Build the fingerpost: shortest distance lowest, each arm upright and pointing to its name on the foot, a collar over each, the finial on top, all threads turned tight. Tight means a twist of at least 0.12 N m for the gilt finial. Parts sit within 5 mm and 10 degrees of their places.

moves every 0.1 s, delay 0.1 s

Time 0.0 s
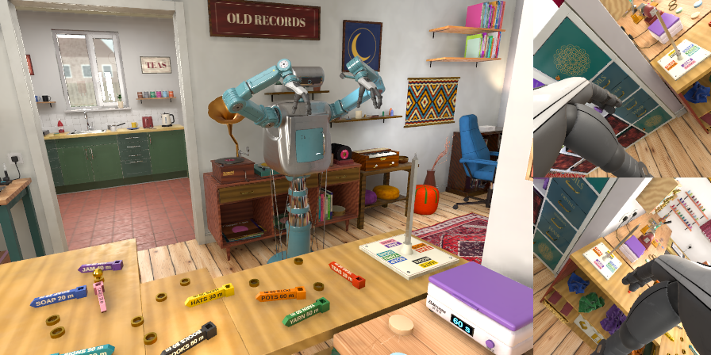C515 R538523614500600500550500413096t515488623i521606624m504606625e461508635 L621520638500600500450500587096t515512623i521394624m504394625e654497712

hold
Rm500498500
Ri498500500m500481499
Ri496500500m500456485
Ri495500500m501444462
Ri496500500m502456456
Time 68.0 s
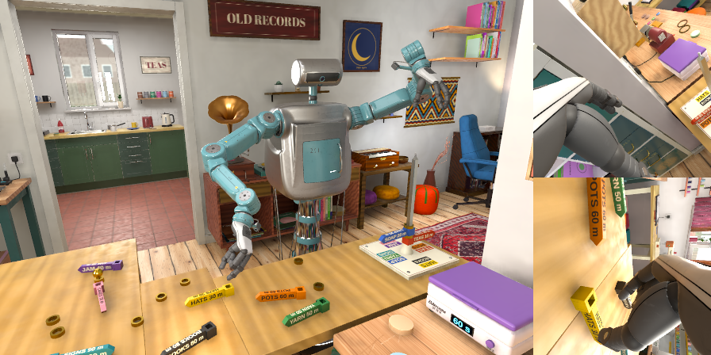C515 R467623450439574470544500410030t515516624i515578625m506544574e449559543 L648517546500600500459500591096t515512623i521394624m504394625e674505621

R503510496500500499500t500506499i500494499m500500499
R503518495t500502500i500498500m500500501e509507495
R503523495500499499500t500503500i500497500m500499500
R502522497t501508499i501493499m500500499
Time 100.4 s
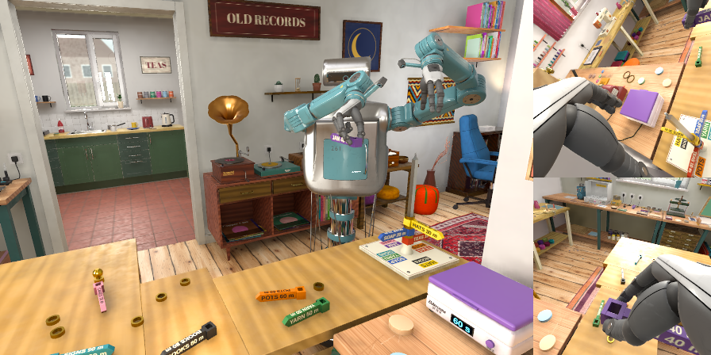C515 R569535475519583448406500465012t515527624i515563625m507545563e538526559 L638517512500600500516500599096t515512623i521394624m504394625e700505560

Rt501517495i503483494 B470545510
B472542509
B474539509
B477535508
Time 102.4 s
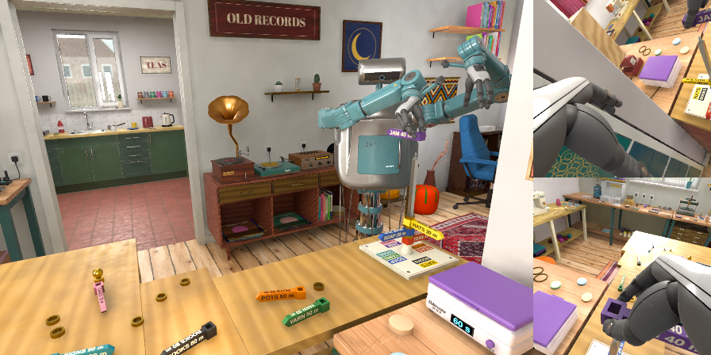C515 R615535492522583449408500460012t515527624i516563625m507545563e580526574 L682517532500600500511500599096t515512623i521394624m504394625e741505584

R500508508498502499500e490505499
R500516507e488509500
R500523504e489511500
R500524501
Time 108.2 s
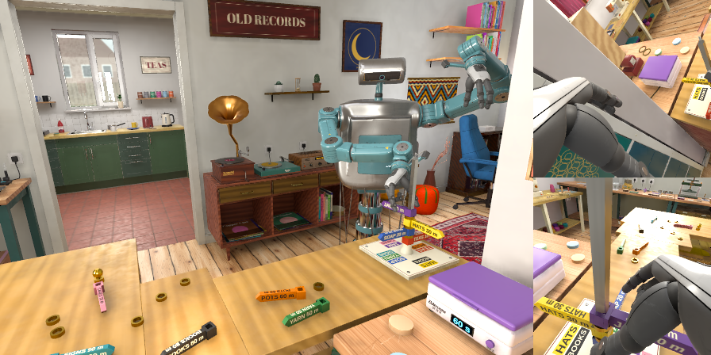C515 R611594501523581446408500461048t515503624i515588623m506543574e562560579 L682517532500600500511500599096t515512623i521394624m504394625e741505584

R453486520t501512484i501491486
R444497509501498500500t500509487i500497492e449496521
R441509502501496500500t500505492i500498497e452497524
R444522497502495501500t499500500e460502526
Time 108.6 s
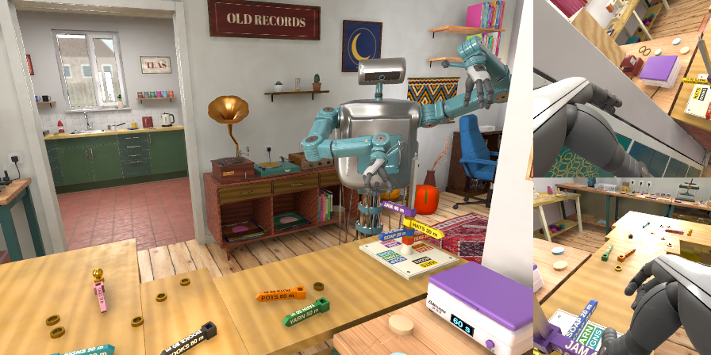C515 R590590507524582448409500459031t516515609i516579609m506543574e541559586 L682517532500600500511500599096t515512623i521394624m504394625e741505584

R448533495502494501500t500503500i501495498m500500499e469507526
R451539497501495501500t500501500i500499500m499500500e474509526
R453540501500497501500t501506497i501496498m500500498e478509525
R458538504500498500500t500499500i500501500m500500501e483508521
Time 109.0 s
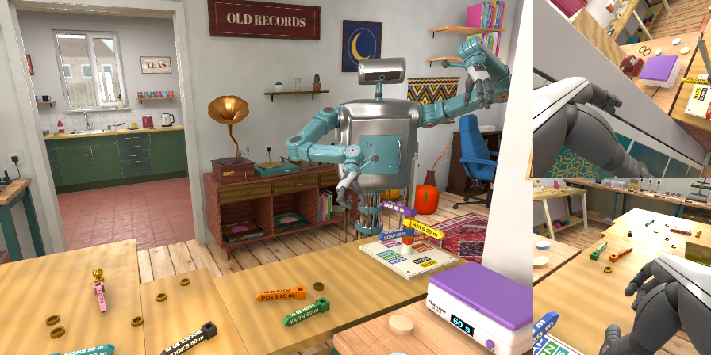C515 R568604505526583451412500452028t515517608i516576608m506543574e529562597 L682517532500600500511500599096t515512623i521394624m504394625e741505584

R464533505501499500500t501499499
R474524504t500498499
R484515502
R492507501i500501500
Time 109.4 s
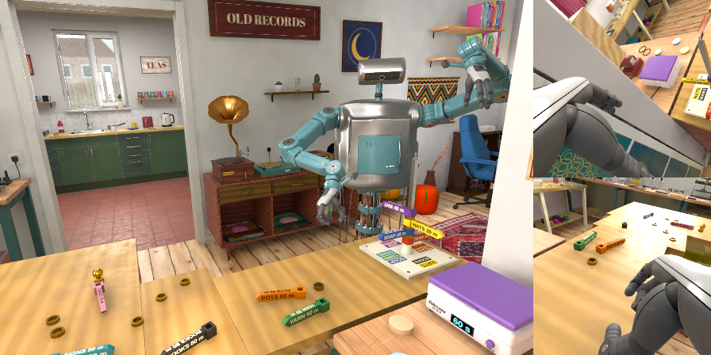C515 R555617506527584453413500451028t516517607i516576607m506543574e525565602 L681517532500600500511500599096t515512623i521394624m504394625e741505584

hold
hold
hold
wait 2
B501497500
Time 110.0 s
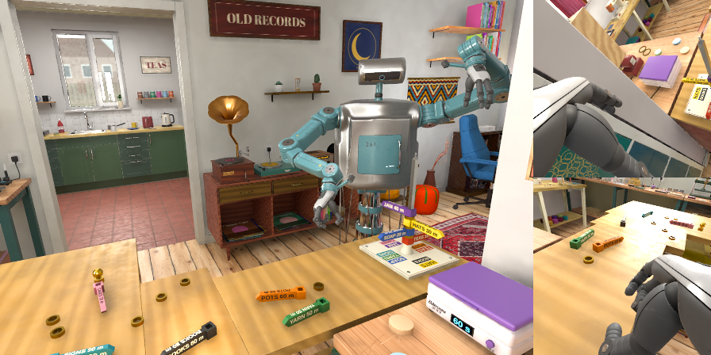C515 R553618506527584452413500451028t516517607i516577607m506543575e524565603 L682517532500600500511500599096t515512623i521394624m504394625e741505584

B504493500
B506488500
B508483500
B511479500
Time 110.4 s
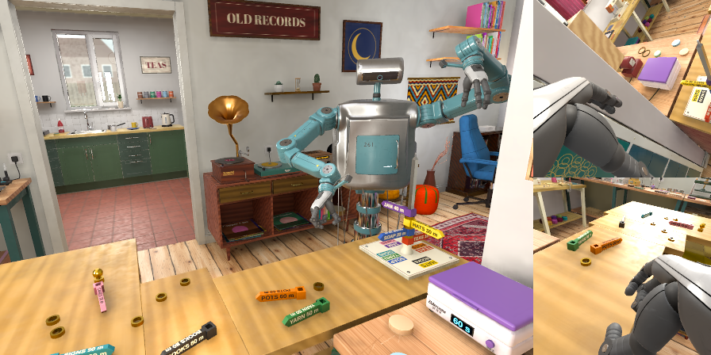C515 R548618505527584452413500451028t516517607i516577607m506543575e519565601 L677517530500600500511500599096t515512623i521394624m504394625e736505582

B514474500
B516470500
B517466500
B519462500
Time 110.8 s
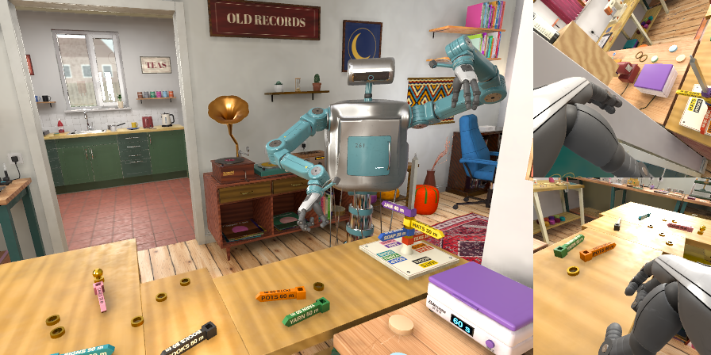C515 R535618499527584452413500451028t516517607i516577607m506543575e506565595 L663517524500600500511500599096t515512623i521394624m504394625e723505576

B521457500
B524454500
B525451500
B527448500
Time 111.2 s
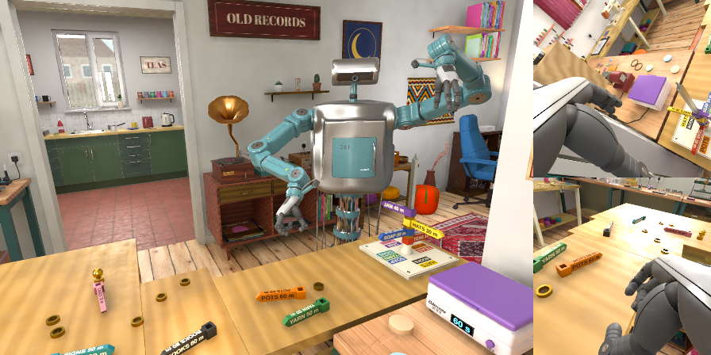C515 R513618491527584452413500451028t516517607i516577607m506543575e484565587 L642517516500600500511500599096t515512623i521394624m504394625e701505568

B528445501
B529443501
B530441500
B531439500
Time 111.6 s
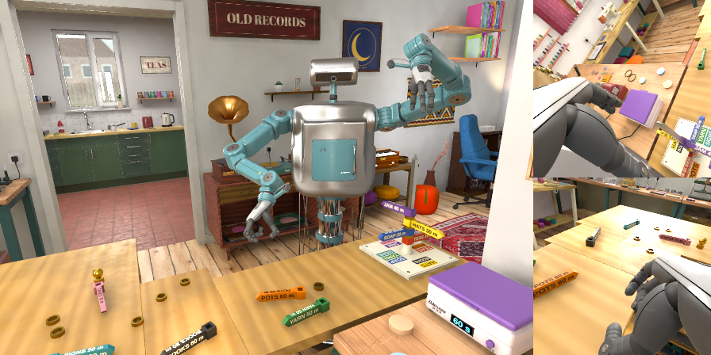C515 R487618481527584453413500451028t516517607i516577607m506543575e458565577 L615517506500600500510500599096t515512623i521394624m504394625e675505558

B532437500
B532436500
B533436500
B533436500
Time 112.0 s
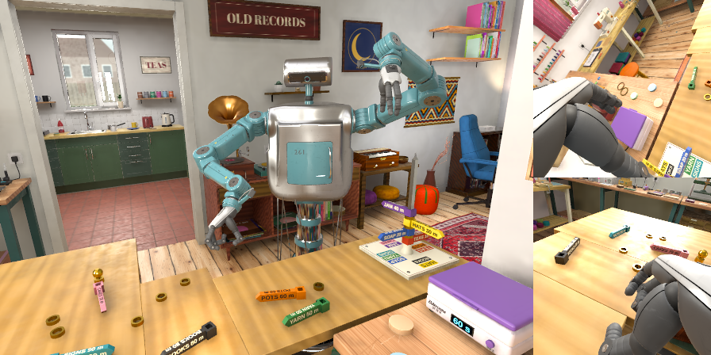C515 R457618470527584453413500451028t516517607i516577607m506543575e428565566 L585517495500600500510500599096t515512623i521394624m504394625e645505547

B533435500
B533436500
B532437500
B531438500
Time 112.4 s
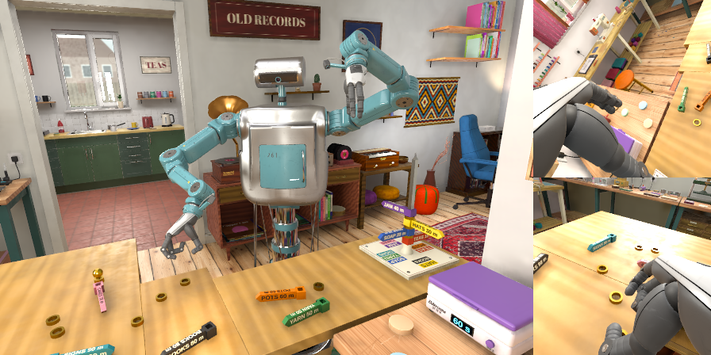C515 R427618458527584453413500451028t516517607i516577607m506543575e398565554 L555517483500600500510500599096t515512623i521394624m504394625e615505535

B531439501
B531441501
B529443500
B527445500
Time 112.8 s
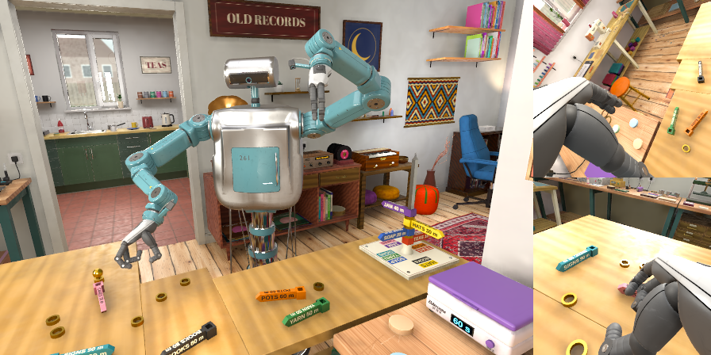C515 R400618447527584453413500451028t516517607i516577607m506543575e370565543 L528517473500600500510500599096t515512623i521394624m504394625e587505525

B526448500
B525452500
B523455500
R501500500 B521459500
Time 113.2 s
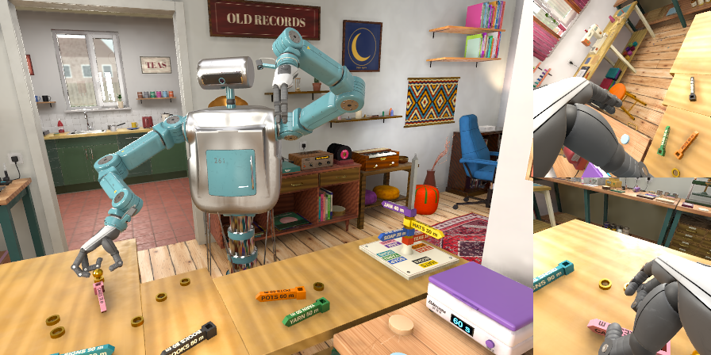C515 R377618438527584453413500451028t516517607i516577607m506543575e348565534 L505517464500600500510500599096t515512623i521394624m504394625e564505516

B519462500
B517466500
B515471500
B513475500
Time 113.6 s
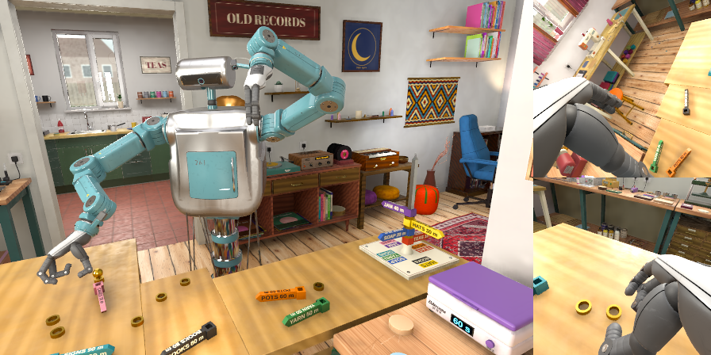C515 R360618432527584453413500451028t516517607i516577607m506543575e331565528 L488517458500600500510500599096t515512623i521394624m504394625e548505510

B511480500
B508484500
B505489500
B503494500
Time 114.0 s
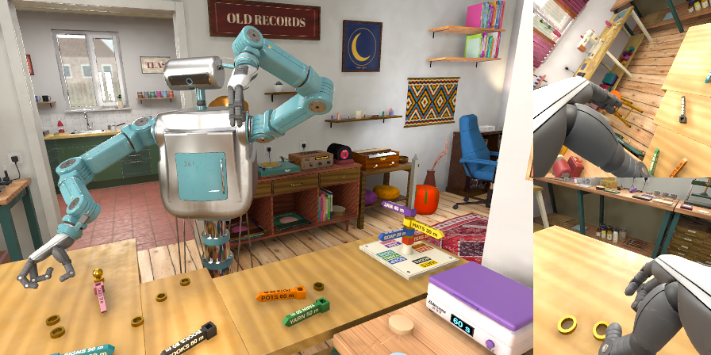C515 R353618429527584453413500451028t516517607i516577607m506543575e324565525 L481517455500600500510500599096t515512623i521394624m504394625e541505507

hold
hold
hold
hold
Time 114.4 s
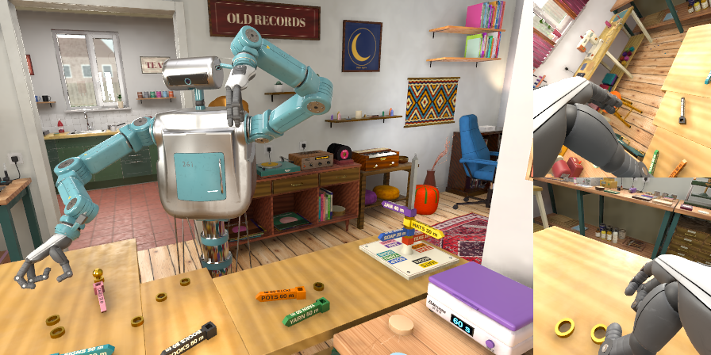C515 R353618429527584453413500451028t516517607i516577607m506543575e323565525 L481517455500600500510500599096t515512623i521394624m504394625e540505507

hold
hold
hold
R501506498t500501500i500499500
R502513496t500503500i500497500m500500499
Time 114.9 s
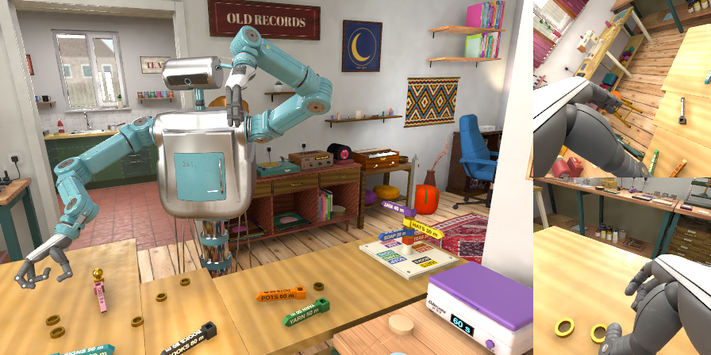C515 R353618429527584452413500451028t516517607i516577607m506543575e324565525 L481517455500600500510500599096t515512623i521394624m504394625e540505507

R503523493t500501500i500499500
R504530491m499500500
R505534491m500500501
R504532491
